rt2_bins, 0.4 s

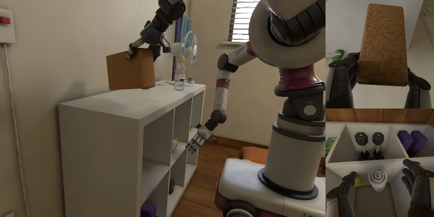R 476 -329 476, 55 15 -82, -13 99 9, 107, tips 0 -64 145, 23 62 147, 0 61 147, -23 61 147. L 632 72 980, 63 -22 -75, 34 94 1, 70, tips 0 47 145, 23 -40 146, 0 -40 147, -23 -40 147. Camera 209 826 997, 37 -90 -25, -92 -39 6

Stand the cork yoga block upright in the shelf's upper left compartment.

0 128 128 128 128 128 128 36 128 128 128 128 128 128 128 128 128 128 128 128 66 117 135 114 141 75 144 128 128 128 128 128 128 128 128 128 128 128 128
